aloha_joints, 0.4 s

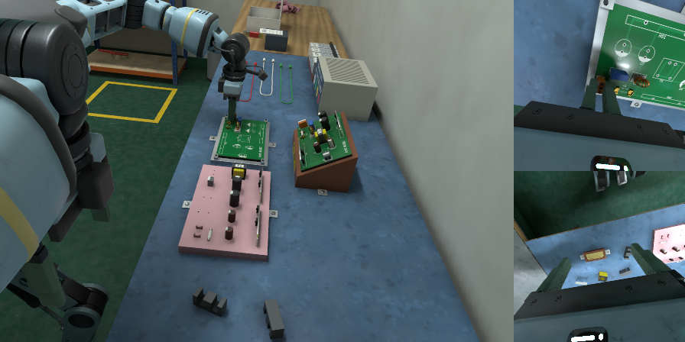R joints 125 47 -69 137 -67 103 -86, 317 -181 221, 0 0 -100, 0 100 0, 110. L joints 130 85 -116 94 -90 75 7, 419 571 16, 0 0 -100, -1 -100 0, 12. Torso joints 393. Base. Camera 499 -446 545, 2 81 -59, 99 5 9
[2.265, 1.492, -2.032, 1.636, -1.574, 1.317, 0.127, 0.11, 2.187, 0.828, -1.210, 2.399, -1.167, 1.805, -1.506, 1.00, 0.393, 0.000, 0.000, 0.000]

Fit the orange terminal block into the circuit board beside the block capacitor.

[2.265, 1.492, -2.031, 1.636, -1.574, 1.317, 0.127, 0.25, 2.187, 0.828, -1.210, 2.399, -1.168, 1.805, -1.506, 1.00, 0.393, 0.000, 0.000, 0.000]
